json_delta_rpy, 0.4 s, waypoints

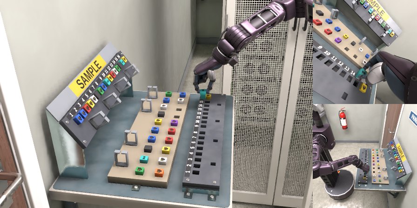R 490 -268 75, 1 0 -100, 100 3 1, 7, tips 13 27 105, 13 54 106, 6 38 53, -8 34 48, -18 34 43. Base. Camera 380 789 597, 22 -85 -47, -97 -23 -5

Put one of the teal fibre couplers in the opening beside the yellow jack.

{"arm": {"position": {"x": -14.1, "y": -14.8, "z": -15.3}, "rotation": {"roll": -0.1, "pitch": 0.4, "yaw": 0.0}, "grip": 0.00, "thumb": {"thumb_x": 1.0, "thumb_y": 10.0, "thumb_z": -2.0}, "index": {"index_x": 1.4, "index_y": -10.4, "index_z": -2.7}, "middle": {"middle_x": 0.0, "middle_y": 0.1, "middle_z": -0.3}, "ring": {"ring_x": -1.0, "ring_y": 1.1, "ring_z": -1.0}, "little": {"little_x": 0.0, "little_y": 1.0, "little_z": 0.0}}, "base": {"forward": 0.1, "left": 0.2, "turn_left": 0.0}}
